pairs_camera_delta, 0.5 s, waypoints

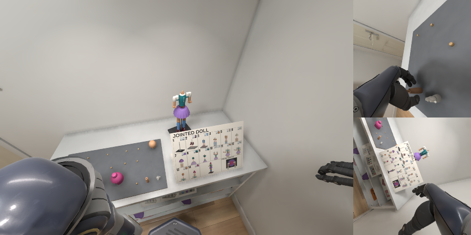R 457 199 307, 27 55 79, -62 -53 57, 96, tips 15 -12 123, 21 106 124, 4 106 125, -13 107 122, -28 104 102. L -564 397 586, -22 91 35, 84 36 -40, 29, tips 16 -25 125, 24 -69 126, 6 -69 125, -10 -41 66, -22 -39 59. Base. Camera 729, 0 -74 -68

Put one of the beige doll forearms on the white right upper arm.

R: position x=+0 y=+0 z=+0 thumb thumb_x=+0 thumb_y=+0 thumb_z=+0 | L: position x=+0 y=+1 z=+1 rotation rx=+0.1 ry=+0.0 rz=+0.0 grip=-12 thumb thumb_x=-1 thumb_y=-6 thumb_z=+0 index index_x=+0 index_y=+8 index_z=-1 middle middle_x=+0 middle_y=+5 middle_z=+0 ring ring_x=+0 ring_y=+0 ring_z=+0 little little_x=+0 little_y=+0 little_z=+0 | base forward=+0 left=+0 turn_left=+0.0
